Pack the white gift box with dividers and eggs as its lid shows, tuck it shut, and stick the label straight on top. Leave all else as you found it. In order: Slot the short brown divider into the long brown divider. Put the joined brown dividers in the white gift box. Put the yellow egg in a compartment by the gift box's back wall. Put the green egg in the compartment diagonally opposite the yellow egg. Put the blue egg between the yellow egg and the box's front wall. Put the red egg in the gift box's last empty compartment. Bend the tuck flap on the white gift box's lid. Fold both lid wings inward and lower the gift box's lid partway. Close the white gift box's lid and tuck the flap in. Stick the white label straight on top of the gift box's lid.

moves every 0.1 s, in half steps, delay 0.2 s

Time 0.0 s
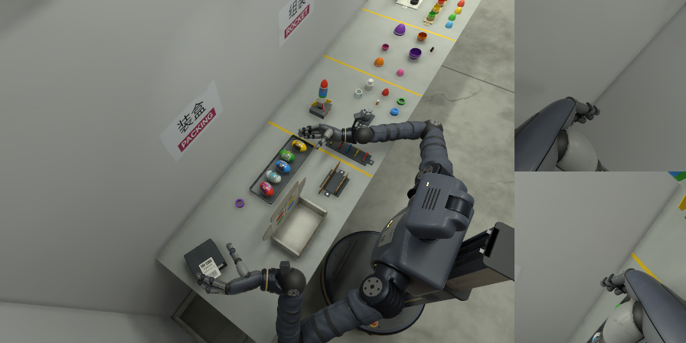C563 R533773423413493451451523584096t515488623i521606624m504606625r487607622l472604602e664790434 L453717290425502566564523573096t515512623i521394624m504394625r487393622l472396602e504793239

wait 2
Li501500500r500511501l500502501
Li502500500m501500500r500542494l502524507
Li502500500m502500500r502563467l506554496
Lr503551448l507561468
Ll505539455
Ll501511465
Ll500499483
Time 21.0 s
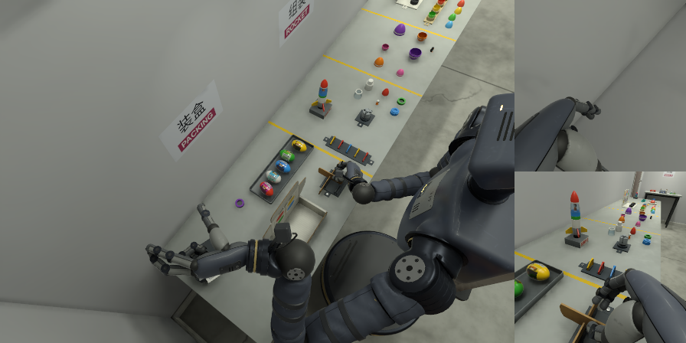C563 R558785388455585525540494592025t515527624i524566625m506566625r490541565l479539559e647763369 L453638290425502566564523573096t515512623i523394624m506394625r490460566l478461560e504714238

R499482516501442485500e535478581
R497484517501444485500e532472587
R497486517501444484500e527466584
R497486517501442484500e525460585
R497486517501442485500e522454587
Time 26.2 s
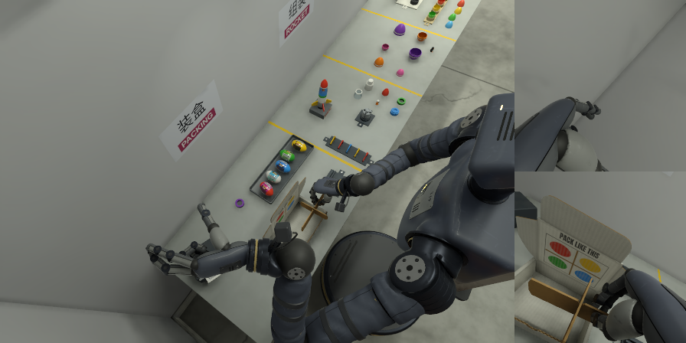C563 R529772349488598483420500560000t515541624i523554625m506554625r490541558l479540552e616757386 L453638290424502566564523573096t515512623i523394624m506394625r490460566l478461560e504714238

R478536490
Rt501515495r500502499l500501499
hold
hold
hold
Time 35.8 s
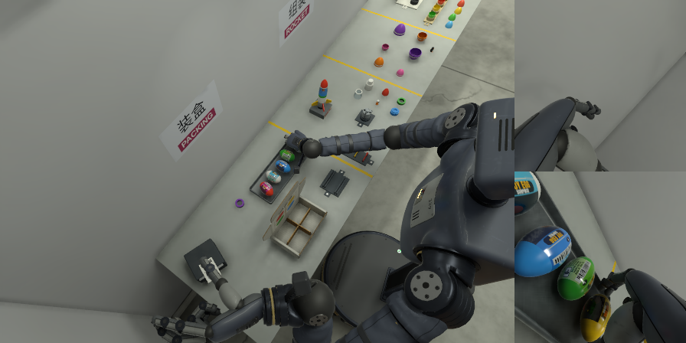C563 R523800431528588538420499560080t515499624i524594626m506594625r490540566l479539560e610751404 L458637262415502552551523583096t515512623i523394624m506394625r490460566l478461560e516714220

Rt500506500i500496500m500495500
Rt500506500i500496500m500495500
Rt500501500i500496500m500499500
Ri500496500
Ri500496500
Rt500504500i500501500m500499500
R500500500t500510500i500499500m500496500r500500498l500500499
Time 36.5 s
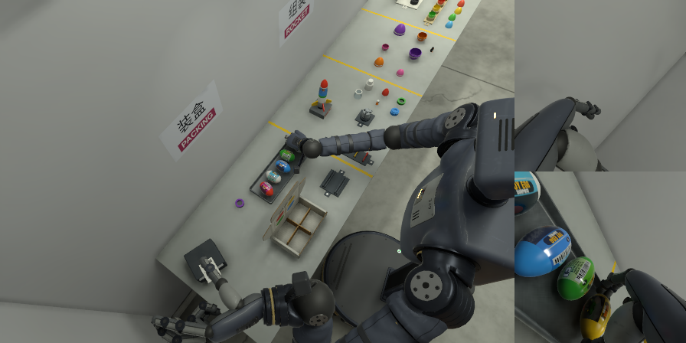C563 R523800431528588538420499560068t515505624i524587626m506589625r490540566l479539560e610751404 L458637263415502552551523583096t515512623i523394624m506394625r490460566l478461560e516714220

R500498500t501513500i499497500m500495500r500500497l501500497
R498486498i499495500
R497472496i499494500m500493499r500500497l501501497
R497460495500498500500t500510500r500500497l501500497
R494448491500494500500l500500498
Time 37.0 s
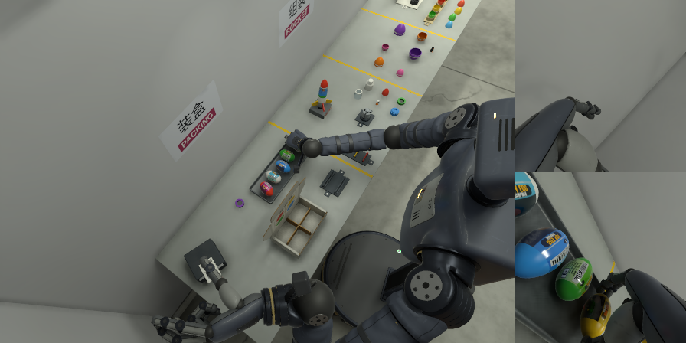C563 R523797430528588538420499560065t515508624i524587626m506589625r490540563l479539557e610751405 L458637263415502552551523583096t515512623i523394624m506394625r490460566l478461560e516714220

R489424484502486502500r500500497l500500498
R490404473503478504500e501484526
R512410449505472503500i500496500r500501497l500501498e520488527
R538428425505468503500e541496520
R561458410505464503500
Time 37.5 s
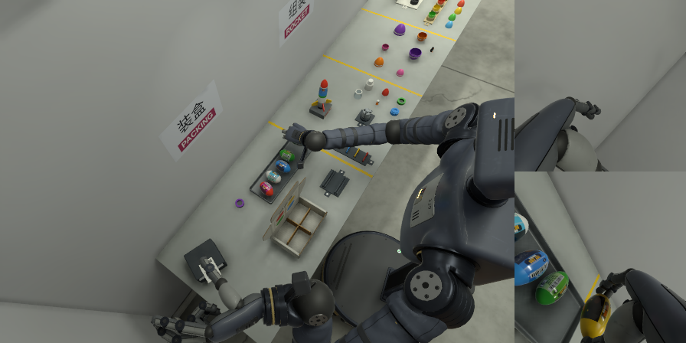C563 R522776424519588544412496546065t515507624i524586626m506588625r490540559l479540553e612748410 L458638263415502552551523583096t515512623i523394624m506394625r490460566l478461560e516714220

R576484403505462505500r499501499l500501499
R582498400505460505500
R579502398505458505500
R572504393505456505500r500501499l500501499e570492504
R559504388505456505500e553496497
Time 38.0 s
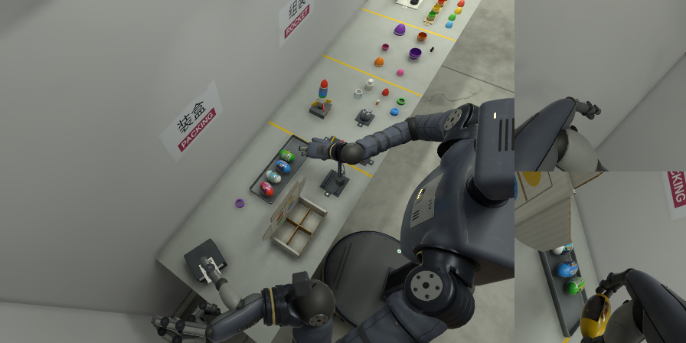C563 R540770397497586552401490511065t515507624i524586626m506588625r490541557l478541552e633748412 L458637263415502552551523583096t515512623i523394624m506394625r490460566l478461560e516714220

R527504384505458505500e516510480
R490506384505460505500e481524467
R454506393505460505500e450528465
R426506407505462505500e428524468
R412508418505464503500e416518470
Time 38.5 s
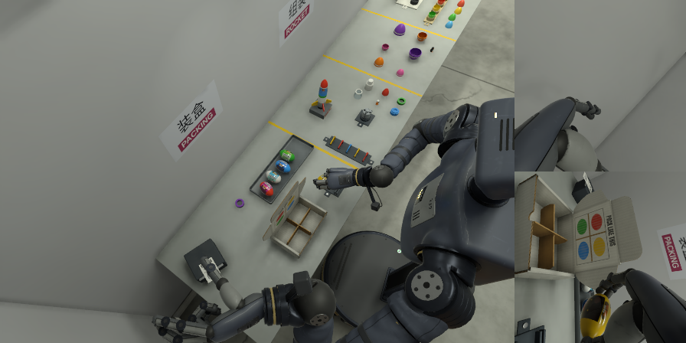C563 R542771367471581550406485471065t515507624i524586626m506588625r490542556l478542551e634752406 L458637262415502552551523583096t515512623i523394624m506394625r490460566l478461560e516714220

R408512427503468504500e417510472
R424530446501476504500e439504480
R447544468500484502500
R473532487
R491512498
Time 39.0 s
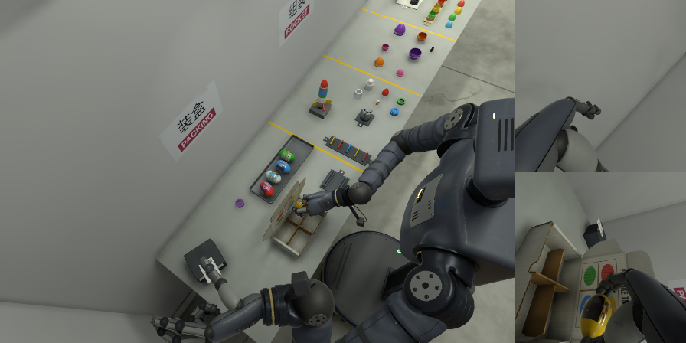C563 R521777349457579544417484447065t515507624i524586626m506588625r490542556l478542551e616755399 L458638262415502552551522583096t515512623i523394624m506394625r490460566l478461560e516714220

hold
hold
R494524509494494493500
R489548515491488484500
R491552514491490486500
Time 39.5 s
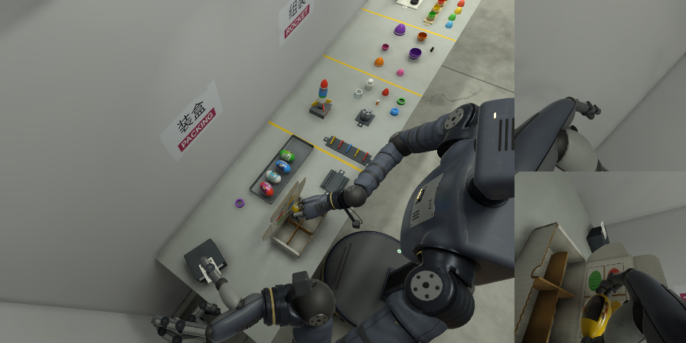C563 R519781349457580542418485445065t515507624i524586626m506588625r490542556l478542551e615754400 L458637262415502552551523583096t515512623i523394624m506394625r490460566l478461560e516714220

R495546507494494491500
R500538502497496495500
R502528500
R502516500
R500506500
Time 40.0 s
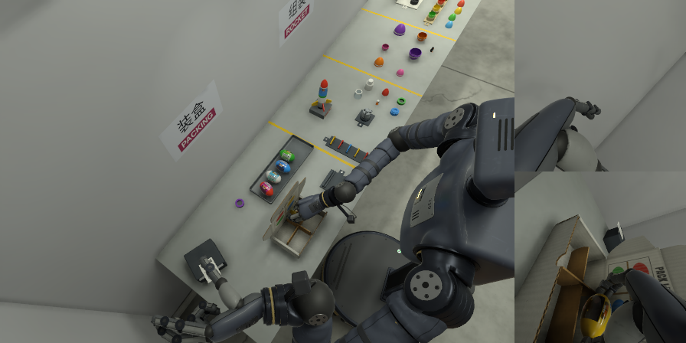C563 R518792351462586535420489441065t515507624i524586626m506588625r490542556l478542551e615753403 L458637262415502552551523583096t515512623i523394624m506394625r490460566l478461560e516714220

hold
hold
Rt499508500i499497500m500495500r500501500
Rt500503500i500499500m500498500
Rt500499500i500501500m500501500r500499500
Rt500498500i500502500m500502500r500499500
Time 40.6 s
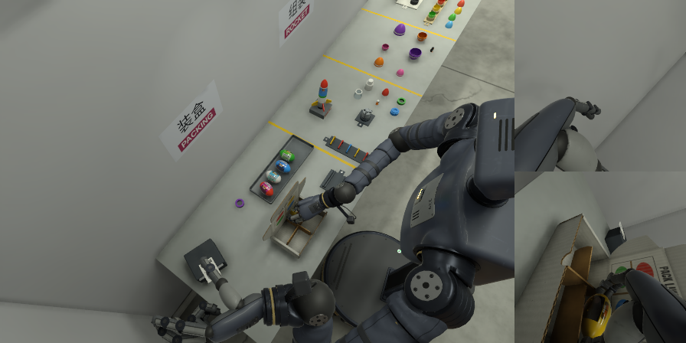C563 R518793351462586535420489441065t515507624i524586625m506588625r490542556l478542551e615753402 L458637262415502552551523583096t515512623i523394624m506394625r490460566l478461560e516714220

Rt500498500i500503500m500503500
Rt500498500
R500498500m500500499
R502486498m500499500
R502474498t500499500r500499502l500499501
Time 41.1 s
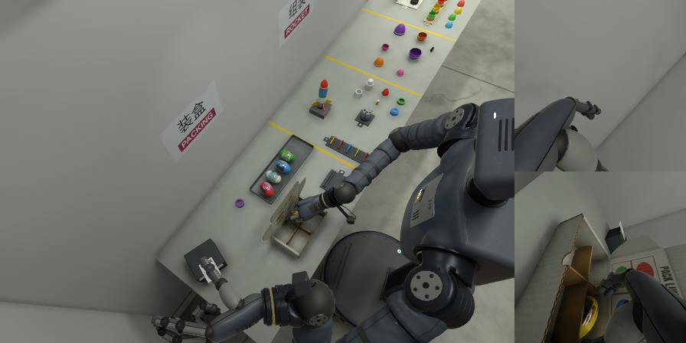C563 R518793351462586535420489441071t515504624i524590625m506592625r490542556l478542551e615753402 L458637263415502552551523583096t515512623i523394624m506394625r490460566l478461560e516714220

R504462501500502500500r500499506l501498505
R513454505498506500500l500499503
R538450525494514499500l501499505e525492521
R566452544489522498500r500500502l500499504e552488534
R583458558487528497500r500500502e577486535
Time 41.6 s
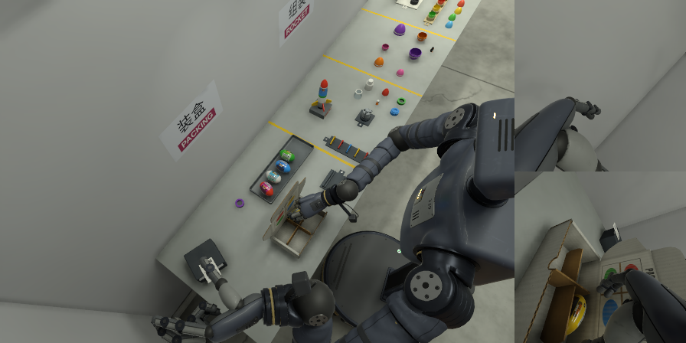C563 R521784351463586535418488444072t515503624i524590625m506590625r490541562l478540555e617752405 L458637262415502552551523583096t515512623i523394624m506394625r490460566l478461560e516714220

R592464569485532495500r500500502l500499502e589480535
R587468578483536495500r500500502e592468538
R575470587481540496500r500500502l501500501e584458542
R543476599481542496500e560454543
R507484613480544494500r500500501e533456540
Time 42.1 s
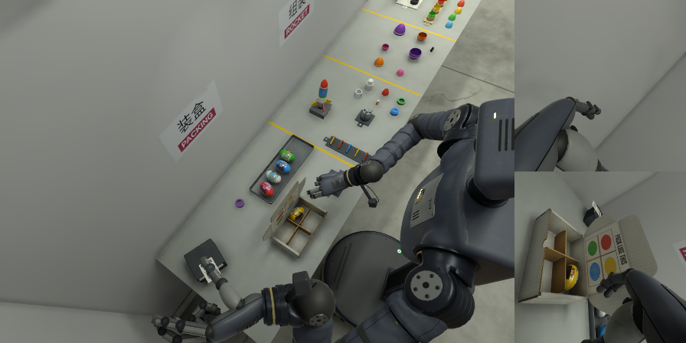C563 R544773369476592531405484472072t515503624i524590625m506590625r490540565l478539559e640744416 L458637263415502552551523583096t515512623i523394624m506394625r490460566l478461560e516714220

R468492613480544494500e495474527
R438498607481544496500e464496512
R420500596481542496500e439512500
R409498586481542496500e421518492
R404498579483540495500
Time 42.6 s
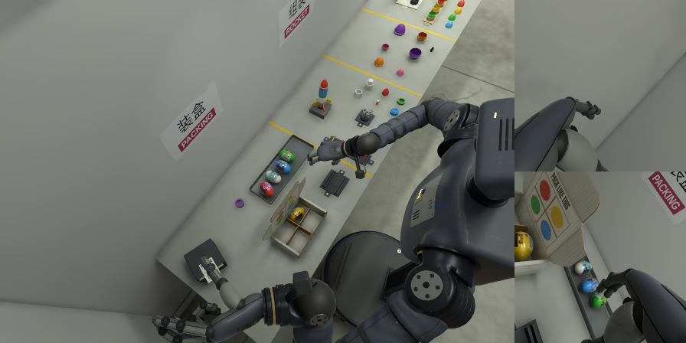C563 R539771398491598519402488516072t515503624i524590625m506590625r490540566l479539559e636739422 L458637263415502552551523583096t515512623i523394624m506394625r490460566l478461560e516714220

R403502575485536497500
R409516565485534497500
R423536552487530497500
R455560530492522500500
R486574509496514501500
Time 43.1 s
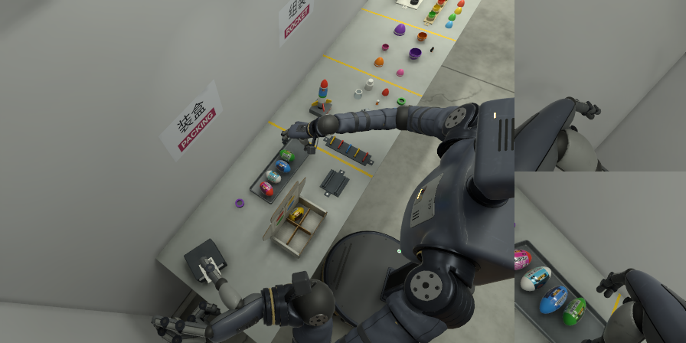C563 R514773418499600503413498550072t515503624i524590625m506590625r490540566l479539559e612743417 L458637263415502552551523583096t515512623i523394624m506394625r490460566l478461560e516714220

R500550500
R504518499
hold
R500500500500500500500
hold
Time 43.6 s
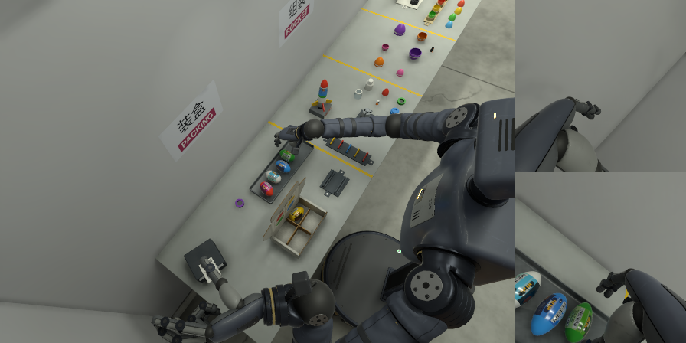C563 R510785420500600500418500557072t515503624i524590625m506590625r490540566l479539559e611745413 L458637263415502552551523583096t515512623i523394624m506394625r490460566l478461560e516714220

R500504500t500495500i500505500m500504500
R500526500m500505500
R500550500
R500554500
R502548500
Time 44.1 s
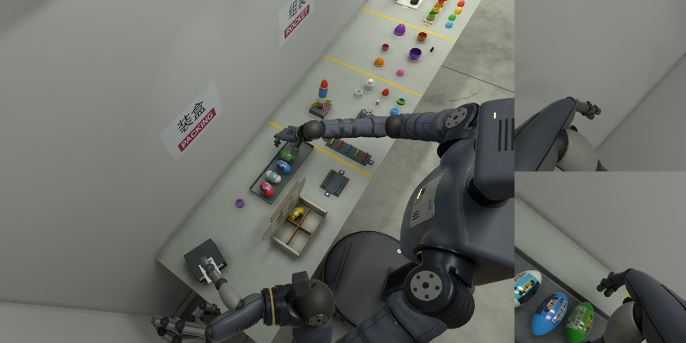C563 R510789420500600500418500557080t515499624i524594626m506594625r490540566l479539559e611747412 L458637262415502552551523583096t515512623i523394624m506394625r490460566l478461560e516714220

R500538498
R500528498
R502516500
hold
R500500500500502500500
